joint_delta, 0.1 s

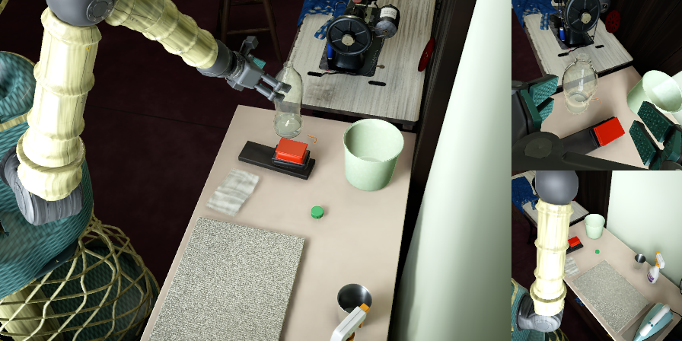R joints 164 10 13 132 51 21 -52, 696 -172 263, 73 0 -69, 0 -100 1, 108. Torso joints 479. Camera 21 -1206 1351, 33 56 -76, 84 -54 -4

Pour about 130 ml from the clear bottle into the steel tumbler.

R431524588523431675593500
